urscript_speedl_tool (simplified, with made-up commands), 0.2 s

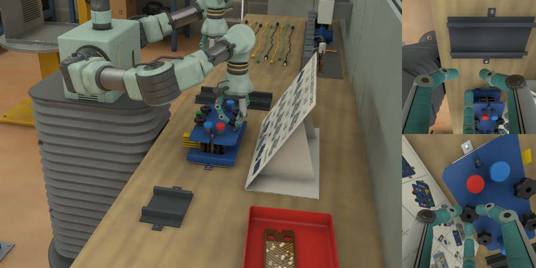R 106 584 1228, 0 100 0, -34 0 94, 27, tips 0 -22 145, 19 11 146, -18 11 145. L 53 518 1591, 0 100 0, 96 0 29, 43, tips 0 29 147, 26 -15 146, -25 -15 146. Base. Camera 692, 1 46 89, 100 -1 0

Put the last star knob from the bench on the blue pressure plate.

right: speedl(in_tool([0.000, 0.000, -0.004, 0.04, 0.01, 2.09]), a=5)
right: rq_move(232)
right: set_thumb([0.000, 0.000, 0.000])
right: set_index([0.000, 0.000, 0.000])
right: set_middle([0.000, 0.000, 0.000])
left: speedl(in_tool([0.000, 0.000, 0.000, 0.00, 0.00, 0.00]), a=5)
left: rq_move(177)
left: set_thumb([0.000, 0.000, 0.000])
left: set_index([0.000, 0.000, 0.000])
left: set_middle([0.000, 0.000, 0.000])
set_base([0.000, 0.000, 0.00])
